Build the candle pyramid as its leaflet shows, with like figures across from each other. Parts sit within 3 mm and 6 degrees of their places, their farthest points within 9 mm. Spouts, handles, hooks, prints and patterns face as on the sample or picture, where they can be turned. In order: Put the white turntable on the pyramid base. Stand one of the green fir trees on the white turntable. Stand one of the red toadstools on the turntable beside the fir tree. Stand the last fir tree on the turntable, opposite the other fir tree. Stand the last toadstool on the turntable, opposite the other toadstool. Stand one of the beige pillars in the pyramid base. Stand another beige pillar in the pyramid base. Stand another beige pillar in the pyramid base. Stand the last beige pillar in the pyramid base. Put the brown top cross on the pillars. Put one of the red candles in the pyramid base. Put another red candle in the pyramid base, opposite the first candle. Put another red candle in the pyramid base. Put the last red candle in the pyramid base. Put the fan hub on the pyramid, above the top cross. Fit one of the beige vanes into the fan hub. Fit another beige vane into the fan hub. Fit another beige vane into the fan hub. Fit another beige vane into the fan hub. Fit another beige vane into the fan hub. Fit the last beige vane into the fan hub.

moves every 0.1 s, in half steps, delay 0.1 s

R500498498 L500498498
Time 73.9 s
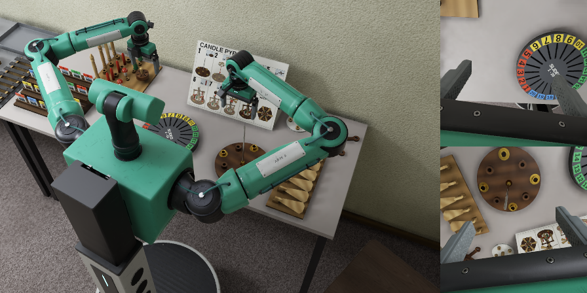C551 R518783526500600501414500551110e580742458 L423800605500600500586500449110e337757572

R500492496 L500492498
R500480496e500484502 L500478496e504482502
R500464498e500466502 L500462496e504464502
R500450498e500456502 L500448496e506454503
R498448496e500458502 L500448496e506456503
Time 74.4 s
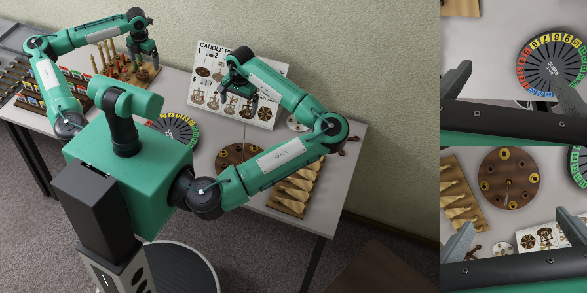C551 R518776526500600501414500551110e580735458 L423793604500600500586500449110e337751572

R500452496e500458502 L500450498e506458503
R500458498e500460502 L500458498e504458502
R500468498e502466502 L500468498e504462502
Re502482502 Le504478502
hold
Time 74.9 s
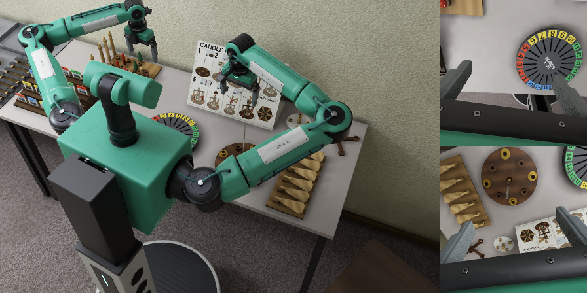C551 R518767526500600501414500551110e580725458 L423784605500600500586500449110e337741572

hold
hold
hold
B501500499
B505497490
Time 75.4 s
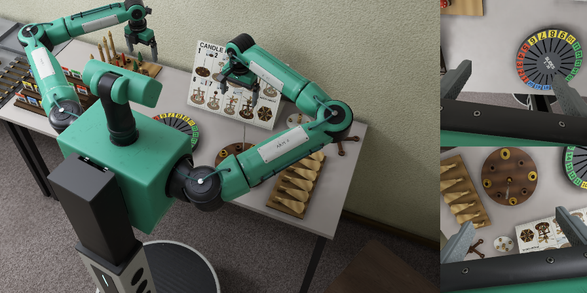C551 R518767525500600501414500551110e580725458 L423784605500600500586500448110e337741572

B513492473
B521487456
B527484444
B529482440
B528482443
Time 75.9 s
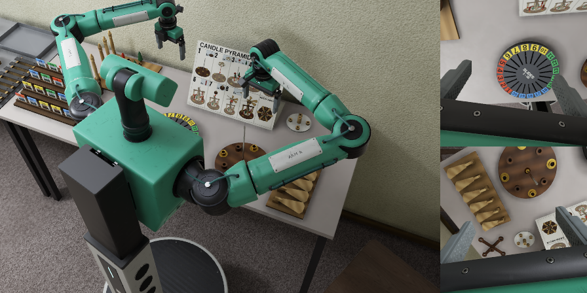C551 R540767517500600500422500563110e590726444 L458784609500600500577500437110e362741586

B523486453
B515491468
hold
hold
hold
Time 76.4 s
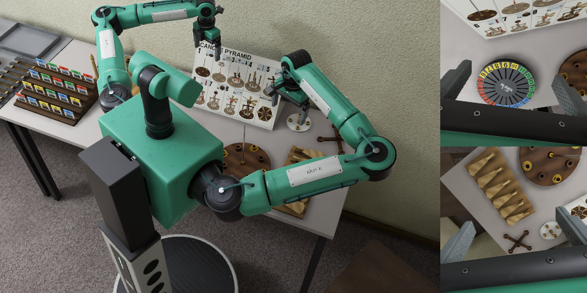C551 R557767507500600501430499572110e599725426 L486784608500600500569500428110e394741599

hold
hold
hold
hold
hold
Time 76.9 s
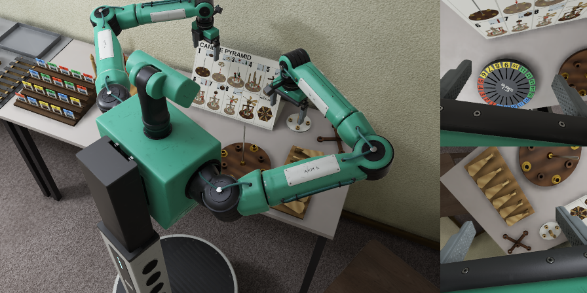C551 R557767508500600500430500572110e599725426 L487784608500600500569500428110e394741599

hold
hold
R503508506498506502460
R508520515496514504460
R511534527495522507460
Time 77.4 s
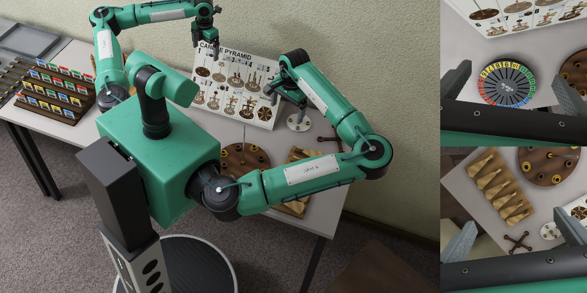C551 R558769509499600499434500575083e599726428 L486784608500600500569500428110e394741599

R514544538493528509460
R515552544493532511476
R517552546493534511500
R517552544495534511500
R517550546497534512500
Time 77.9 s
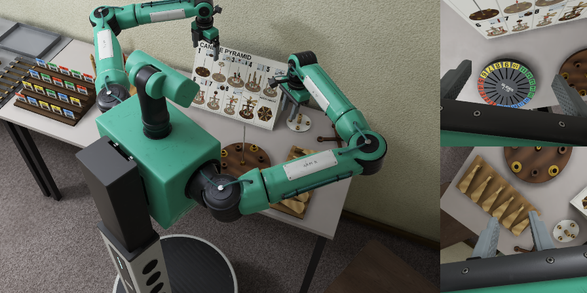C551 R562781520488599494456500590040e599732436 L486784609500600500569500428110e394741599

R515550546496534514500e496530534
R517550546496534514500
R517552548498534514500
R517552548498534514500
R517550548501534512500
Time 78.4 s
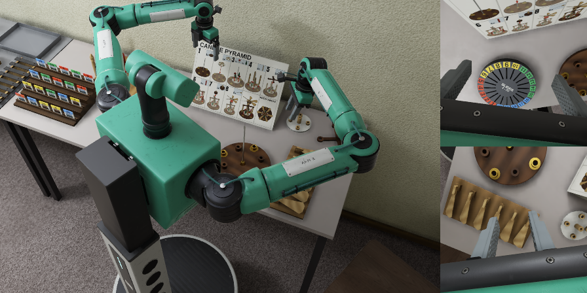C551 R567797535472596497489500599040e598743446 L486784608500600500569500428110e394741599

R517550548501534512500
R517550548500534514500
R516550550502534514500
R516550552505534513500
R516550552505534513500
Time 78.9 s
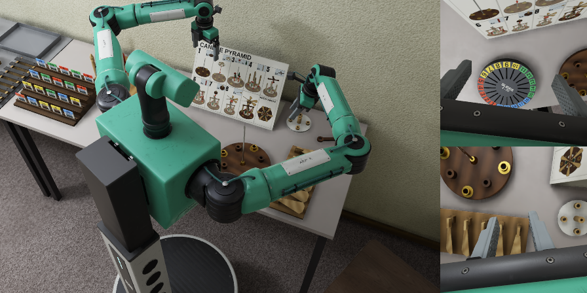C551 R572811550461592508521500598040e596755452 L486784608500600500569500428110e394741599

R518548550507534513500
R518548550507534513500
R520548551507534513500
R518548552509534513500e483538526
R520550553509534511500
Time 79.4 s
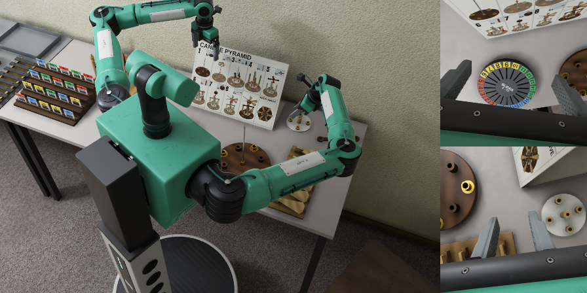C551 R577825565455585526551501586040e592766458 L486784608500600500569500428110e394741599

R520550553509534511500
R520548555511534509500
R520548553511534509500
R522548553511534509500
R520546553513534508500
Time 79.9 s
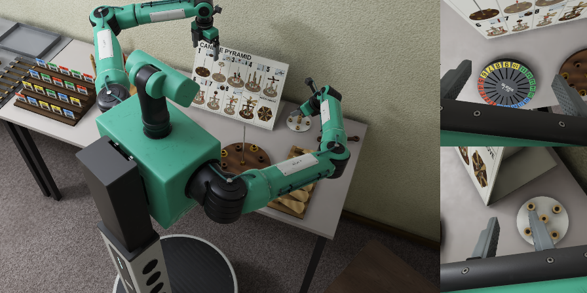C551 R582837578457578545573501569040e588775463 L486784608500600500569500428110e394741599

R519542546511530505500
R518536536509526505500
R509534523508516503500
R505532509504508500500
R500518502
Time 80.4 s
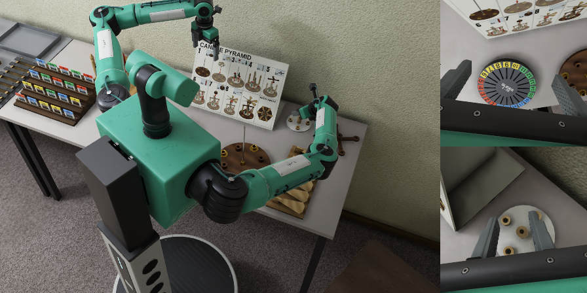C551 R587850589465572559586500551040e580785469 L486784608500600500569500428110e394741599

hold
hold
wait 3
R499496494
R499494492
hold
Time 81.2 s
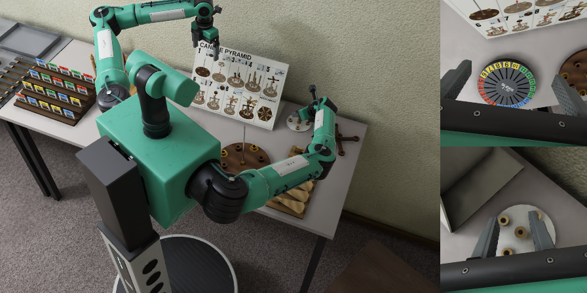C551 R587850589465572560586500551040e580786469 L486784609500600500569500428110e394741599

hold
hold
R506508497502502500500
R513520493
R511530493
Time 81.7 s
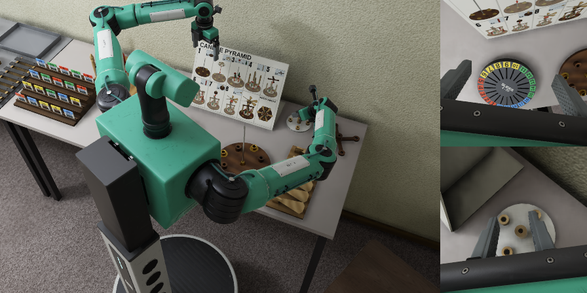C551 R588852588466572560587500550040e579787469 L486784608500600500569500428110e394741599

R506534497500502500500
R500528498
R498518496
hold
hold
